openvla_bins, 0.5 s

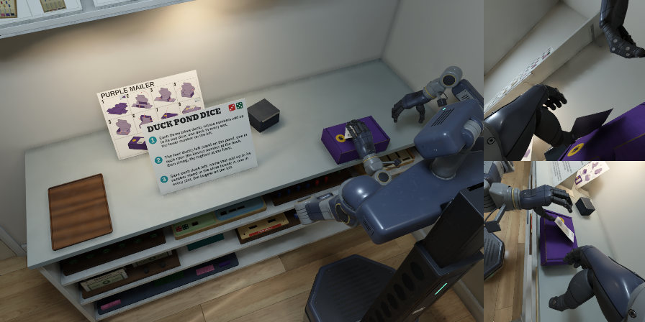R 683 -170 1578, 15 66 74, -95 -10 28, 80, tips 15 -1 124, 21 95 125, 4 95 126, -13 95 122, -27 96 107. L 465 -123 1581, -31 -46 83, 12 85 52, 60, tips 15 -10 124, 21 -84 125, 4 -84 125, -12 -85 122, -28 -86 110. Base. Camera 1290, -1 -64 -77

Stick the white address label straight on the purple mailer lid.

110 118 149 124 107 103 213 128 128 128 128 128 128 128 128 128 128 128 128 128 128 128 135 128 129 128 114 124 159 127 128 128 128 128 128 128 128 128 128 128 128 128 128 128 128 128 128
